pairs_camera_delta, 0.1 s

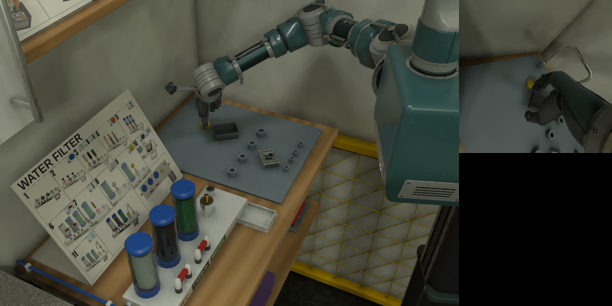R -76 -101 1474, 2 78 63, -10 -62 78, 54, tips 15 12 124, 24 81 125, 6 81 125, -9 40 66, -21 39 59. Base. Camera 962, -2 -77 -64

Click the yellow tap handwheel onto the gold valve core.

position x=-3 y=-28 z=+46 rotation rx=+0.5 ry=+0.9 rz=+1.0 grip=+1 thumb thumb_x=+0 thumb_y=+0 thumb_z=+0 index index_x=+0 index_y=+0 index_z=+0 middle middle_x=+0 middle_y=+0 middle_z=+0 ring ring_x=+0 ring_y=+0 ring_z=+0 little little_x=+0 little_y=-1 little_z=-1 | base forward=+0 left=+0 turn_left=+0.0
